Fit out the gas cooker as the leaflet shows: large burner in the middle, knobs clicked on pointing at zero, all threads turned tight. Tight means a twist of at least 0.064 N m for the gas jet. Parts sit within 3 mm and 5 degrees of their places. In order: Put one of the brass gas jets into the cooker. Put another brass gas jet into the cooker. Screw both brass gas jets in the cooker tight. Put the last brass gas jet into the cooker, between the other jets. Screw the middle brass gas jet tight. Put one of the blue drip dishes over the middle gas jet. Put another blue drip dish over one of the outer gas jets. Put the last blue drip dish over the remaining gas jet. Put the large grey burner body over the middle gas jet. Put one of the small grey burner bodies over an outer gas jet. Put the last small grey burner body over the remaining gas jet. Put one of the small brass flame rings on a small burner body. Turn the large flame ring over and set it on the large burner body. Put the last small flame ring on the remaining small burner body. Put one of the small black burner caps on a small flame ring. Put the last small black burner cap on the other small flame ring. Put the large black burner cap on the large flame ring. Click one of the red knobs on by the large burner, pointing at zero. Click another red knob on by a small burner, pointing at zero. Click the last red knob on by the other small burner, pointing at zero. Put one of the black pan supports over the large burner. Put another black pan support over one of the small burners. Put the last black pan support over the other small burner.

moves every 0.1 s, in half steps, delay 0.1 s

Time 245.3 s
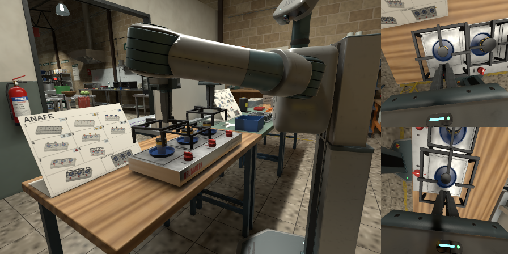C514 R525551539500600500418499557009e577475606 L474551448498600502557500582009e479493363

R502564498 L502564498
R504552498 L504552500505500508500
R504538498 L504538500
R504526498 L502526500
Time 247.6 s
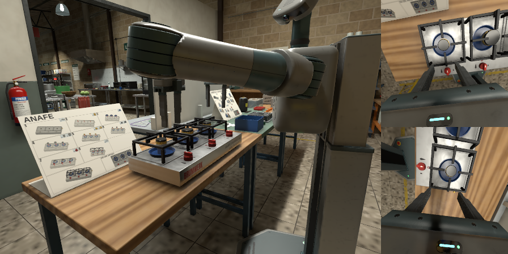C514 R538545547499600500418499557099e597475613 L482546439499600501557500583081e484490353

R559498531 L578480418498500498508
R529504514 L557500437
L535510459
hold
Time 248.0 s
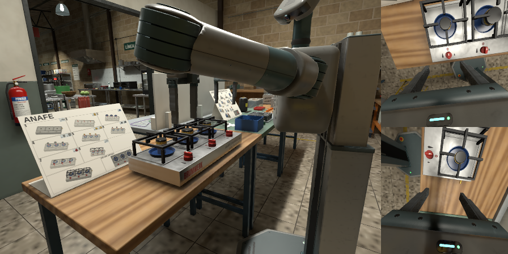C514 R548544552499600500418499557100e605479615 L494543426499600500557500583100e490490342

hold
hold
L504498500
R502498500
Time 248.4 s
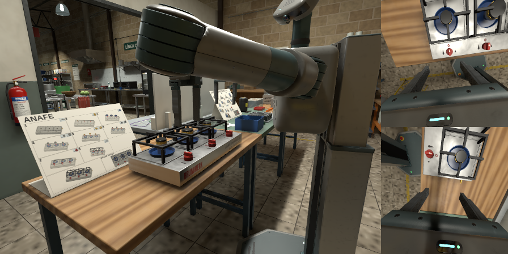C514 R548544552499600500418499557100e605479615 L495544424500600500557500582100e490490341

hold
hold
R500498502
hold
hold
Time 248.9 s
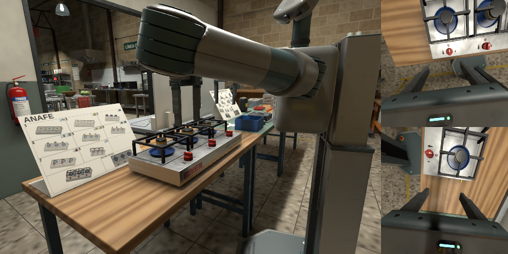C514 R548544552499600500418500557100e605479615 L495544424500600500556500583100e490490341

hold
hold
hold
hold
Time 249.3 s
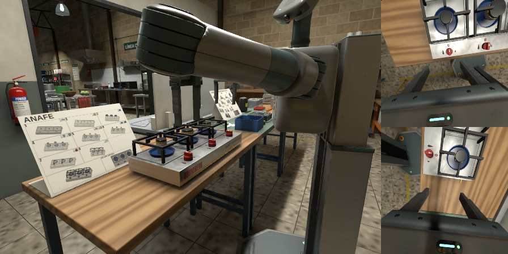C514 R548544552499600500418499557100e605479615 L495544424500600500556500583100e490490341

hold
hold
hold
hold
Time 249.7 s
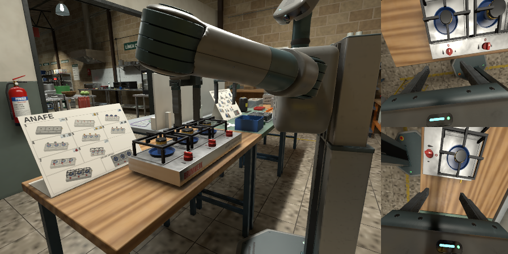C514 R548544552499600500418499557100e605479615 L495544424500600500556500583100e490490341

done
